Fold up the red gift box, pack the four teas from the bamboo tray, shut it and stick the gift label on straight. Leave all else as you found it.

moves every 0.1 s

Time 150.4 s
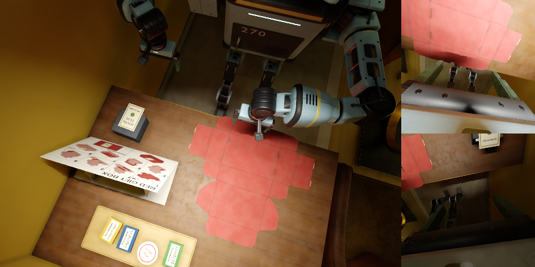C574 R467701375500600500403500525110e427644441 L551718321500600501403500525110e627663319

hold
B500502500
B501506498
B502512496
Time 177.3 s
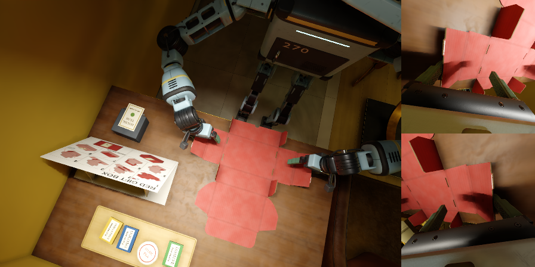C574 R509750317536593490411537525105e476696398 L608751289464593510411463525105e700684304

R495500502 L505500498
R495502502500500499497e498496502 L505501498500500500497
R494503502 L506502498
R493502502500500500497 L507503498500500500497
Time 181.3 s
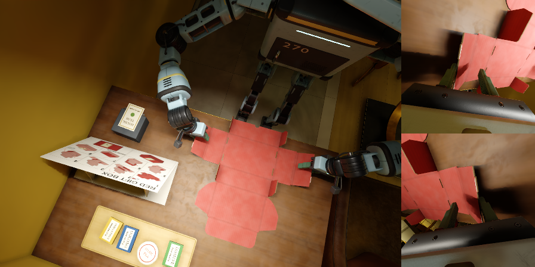C574 R504751318536593490411537525049e475694400 L614753287464593510411463525049e704684306

L500501500
R501500499500500500497 L499500500500500500497
hold
R501500500499500500497 L499500500500500500497
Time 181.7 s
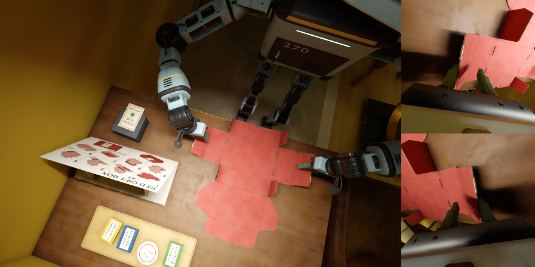C574 R504751318536593490411537526044e475694400 L614753287464593510411463525044e704684306

hold
R500500500500500499497 L500500500500500501497
hold
R500500500500499500497 L500501500500500500497
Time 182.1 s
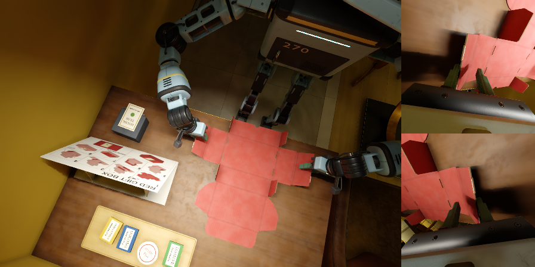C574 R504751318536593490411538525038e475695400 L614753287464593510411462525038e704684306

hold
R501501500500500500497 L499500500500500500497
hold
R501500500500500500497 L499500500500500500497
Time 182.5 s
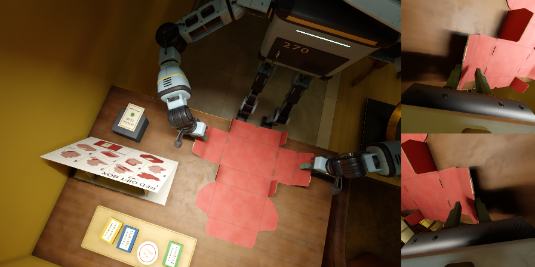C574 R504751318536593490411537525033e475695400 L614753287464593510411463525033e704684306

hold
R500501500500500500497 L500500500500500500497
hold
R500500500500500500497 L499500500500500500497
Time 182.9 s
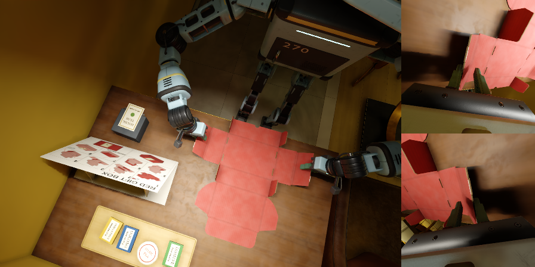C574 R504751318536593490411537525027e475695400 L614753287464593510411463525027e704684306

R501500499
R501500499500500499497 L499500500500500500497
hold
R500500500500500500497 L500501500500500500497
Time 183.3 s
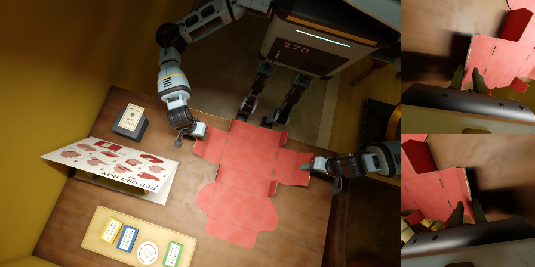C574 R504751318536593490411538525022e475695400 L614753287464593510411463525022e704684306

hold
R500501500500500500481 L500501500500500500481
L499500501
hold
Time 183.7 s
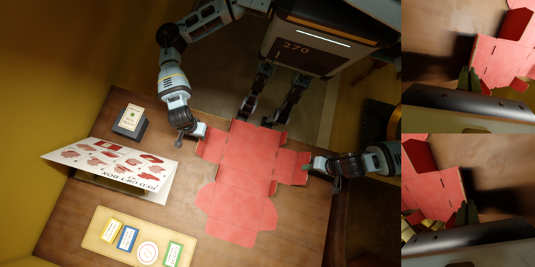C574 R505751318537592489411539525002e475695400 L613753287463592511411462525002e704684306

R496500501
hold
L504501498
hold
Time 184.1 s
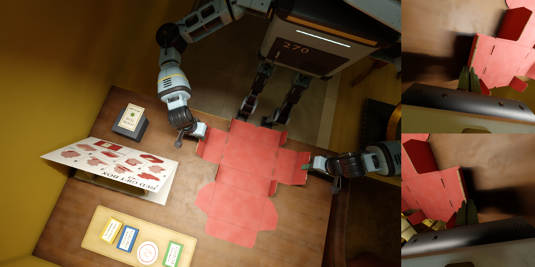C574 R505751318538592489412539525002e475695400 L613753288463592511411461525002e704684306

R498500501501499505507 L502500498499500496507
R503499499503499511500 L498500500497500489500
R508499496505499517500 L493500501495500483500
R511502495506499521500 L489502502493500479500e458490483
